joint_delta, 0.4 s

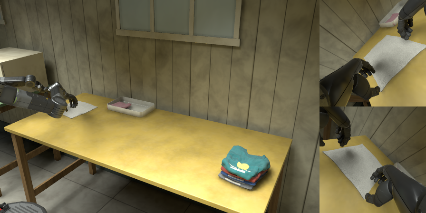R joints 57 21 -66 81 29 -64 46, 592 -57 74, 7 1 -100, 98 19 7, 43, tips 15 18 124, 21 75 125, 4 75 125, -13 76 122, -27 78 109. L joints 62 33 -72 80 43 -52 37, 607 139 73, 6 -2 -100, -96 28 -7, 42, tips 15 -19 124, 21 -75 126, 4 -76 126, -12 -76 122, -28 -77 109. Torso joints 336. Base. Camera -735 -1627 905, 78 48 -39, 52 -85 -2

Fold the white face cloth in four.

R483495497480484524503501t500500500i500500500m500501500r500500500l500500500 L484488497474491526492501t500500500i500500500m500500500r500500500l500500500 B500500500
